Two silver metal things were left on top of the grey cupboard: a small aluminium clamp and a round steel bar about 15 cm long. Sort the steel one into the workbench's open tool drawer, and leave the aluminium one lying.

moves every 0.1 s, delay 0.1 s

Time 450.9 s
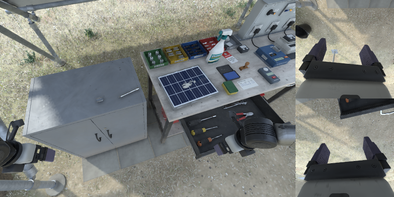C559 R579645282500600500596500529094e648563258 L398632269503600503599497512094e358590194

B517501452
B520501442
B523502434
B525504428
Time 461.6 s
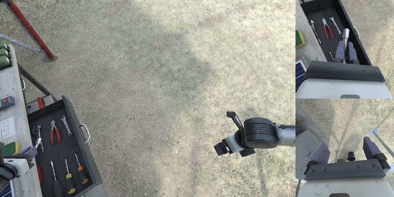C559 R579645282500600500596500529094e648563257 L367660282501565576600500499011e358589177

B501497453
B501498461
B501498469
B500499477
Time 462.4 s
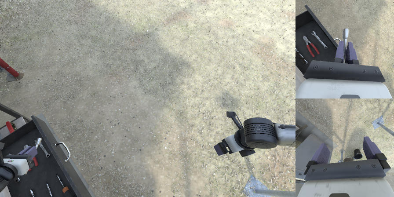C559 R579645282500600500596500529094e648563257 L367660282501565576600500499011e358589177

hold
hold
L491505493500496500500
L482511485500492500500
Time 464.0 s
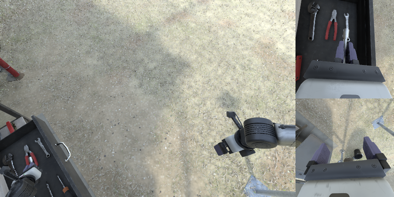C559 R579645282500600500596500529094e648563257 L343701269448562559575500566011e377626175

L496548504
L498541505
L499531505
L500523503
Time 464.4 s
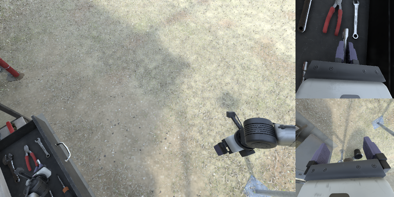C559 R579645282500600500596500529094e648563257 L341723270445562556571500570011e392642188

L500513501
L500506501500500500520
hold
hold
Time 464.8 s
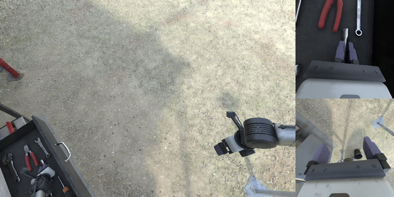C559 R579645282500600500596500529094e648563257 L341728271445562556571500570011e396645191

hold
hold
L500500500
hold
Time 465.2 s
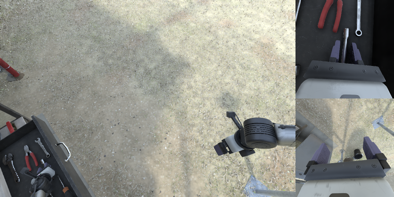C559 R579645282500600500596500529094e648563257 L341728271445562556571500570031e396645191

hold
L501490499
L503478498500500500540
L504464495
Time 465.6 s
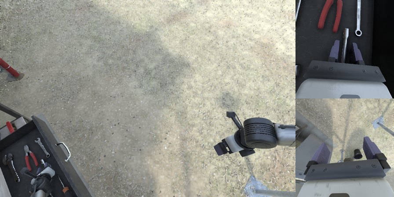C558 R579645282500600500596500529094e648563257 L342727271445562556571499570031e394644190

L509455493
L514451492499501500500
L517450491498501499500
L519450490498500498500
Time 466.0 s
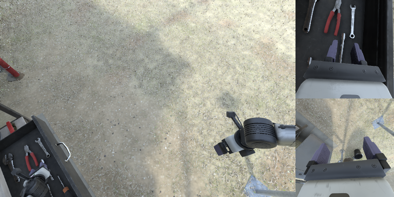C559 R579645282500600500596500529094e648563257 L346707267445562556571500570048e380630174

L521451490498500497500
L521455490498500498500
L520459490498500498500e485472486
L518466492
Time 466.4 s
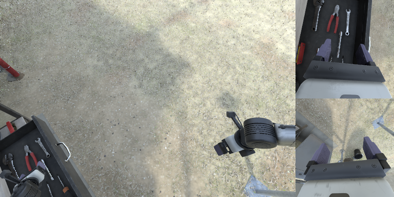C559 R579645282500600500596500529094e648563257 L355688263447566553571500570071e371616166

L515473494499500499500
L508484497
hold
hold
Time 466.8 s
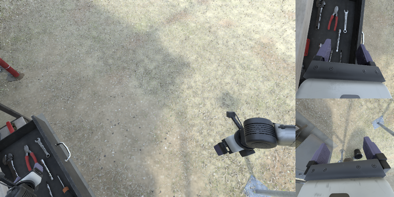C559 R579645282500600500596500529094e648563257 L360678260448567552571500570071e369611165

hold
hold
hold
hold
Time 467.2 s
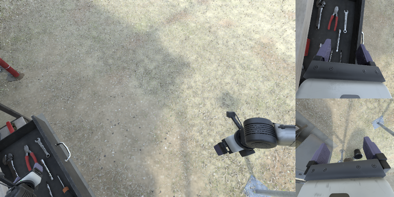C559 R579645282500600500596500529094e648563257 L360678261448567553571500570071e369611165

hold
hold
hold
hold
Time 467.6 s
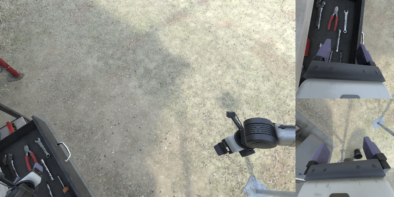C559 R579645282500600500596500529094e648563257 L360678261448567553571500570071e369611165

hold
hold
hold
hold
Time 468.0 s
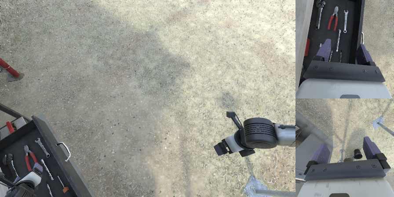C559 R579645282500600500596500529094e648563257 L360678261448567553571500570071e369611165

done
